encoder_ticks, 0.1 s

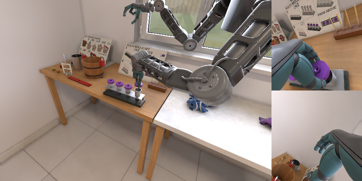R joints 19 18 -6 119 4 -64 18, 631 -262 497, 59 -2 -80, 80 -4 59, 60, tips 15 9 124, 24 84 126, 7 84 125, -10 40 66. L joints 24 26 -51 92 54 -56 -32, 464 30 157, 0 0 -100, -33 95 0, 48, tips 15 -13 125, 23 -77 126, 6 -75 126, -10 -42 58. Torso joints 547. Base. Camera 320 739 562, 18 -82 -54, -97 -26 6
2265,2258,1977,3405,2089,1322,2253,60,15,9,124,24,84,126,7,84,125,-10,40,66,2326,2347,1473,3094,2659,1412,1684,48,15,-13,125,23,-77,126,6,-75,126,-10,-42,58,547,0,0,2048

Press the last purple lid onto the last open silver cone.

2265,2258,1977,3404,2089,1322,2253,59,15,10,124,24,84,126,7,84,125,-10,40,66,2319,2337,1468,3054,2665,1440,1656,32,15,-18,125,23,-74,125,6,-73,125,-10,-41,61,547,0,0,2048
